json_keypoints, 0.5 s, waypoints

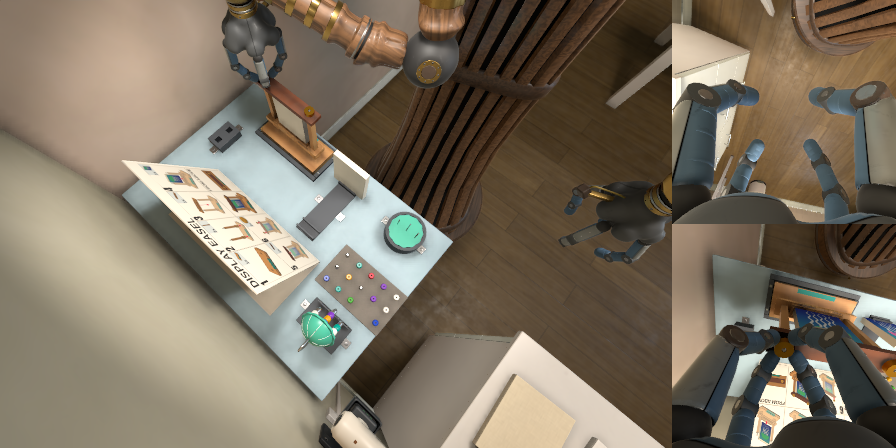R 221 -563 1056, 0 0 -100, 81 59 0, 24, tips 0 -21 180, 22 0 180, 0 23 180, -22 0 179. L 346 308 1014, 0 0 -100, -71 -71 0, 90, tips 0 55 179, 55 0 179, 0 -55 179, -54 0 179. Base. Camera 745 -161 1740, -28 -11 -95, -34 94 -1
{"right": {"points": [221.4, -562.8, 1176.5, 203.7, -575.9, 1056.5, 239.2, -550.3, 1056.5], "thumb": [0.0, -20.9, 179.8], "index": [21.5, -0.5, 179.7], "middle": [0.2, 22.6, 179.6], "ring": [-22.4, 0.5, 179.4]}, "left": {"points": [346.2, 307.9, 1133.7, 307.6, 268.7, 1013.7, 385.2, 346.6, 1013.7], "thumb": [0.0, 54.8, 178.8], "index": [54.7, 0.0, 178.9], "middle": [0.0, -54.7, 178.9], "ring": [-54.3, 0.0, 179.1]}, "base": [0.0, 0.0, 0.000]}

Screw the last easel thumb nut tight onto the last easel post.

{"right": {"points": [221.3, -562.1, 1176.3, 209.6, -563.5, 1056.3, 233.4, -561.0, 1056.3], "thumb": [0.0, -0.9, 167.2], "index": [-6.1, 0.6, 162.3], "middle": [-0.2, -5.1, 162.3], "ring": [5.0, -0.3, 162.3]}, "left": {"points": [346.9, 307.6, 1134.0, 308.3, 268.5, 1014.0, 385.8, 346.4, 1014.0], "thumb": [0.0, 54.7, 178.8], "index": [54.8, 0.0, 179.2], "middle": [0.0, -54.7, 179.2], "ring": [-54.8, 0.0, 179.2]}, "base": [0.3, 0.0, 0.000]}
